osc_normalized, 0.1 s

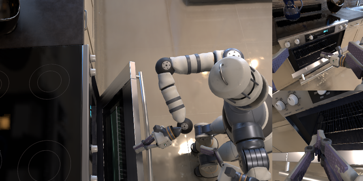R 483 106 817, 89 30 -35, 16 -92 -36, 0. L 304 244 1086, 83 -47 -29, -50 -86 -3, 120. Camera 527 446 2148, -4 -43 -90, -100 7 1

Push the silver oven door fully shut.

[-0.092, 0.003, -0.055, -0.075, 0.043, 0.066, 1.00, 0.000, 0.000, 0.000, 0.000, 0.000, 0.000, -1.00]
